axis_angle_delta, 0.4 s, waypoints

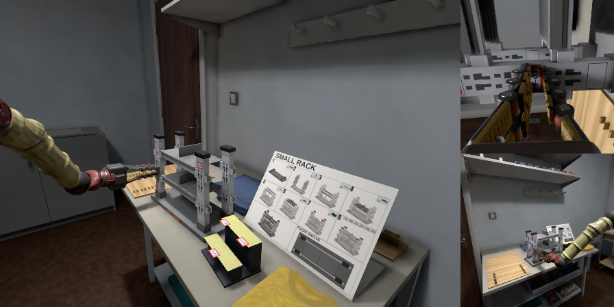R 640 684 153, 99 11 -8, -8 -1 -100, 14. Base. Camera 370 -264 514, 56 78 -29, 82 -58 1

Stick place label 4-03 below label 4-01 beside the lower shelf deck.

position: 0.3 0.0 -0.1; rotation: 0.74 0.67 -0.01 0.5; gripper: 1.8
base: 0.0 0.0 0.0
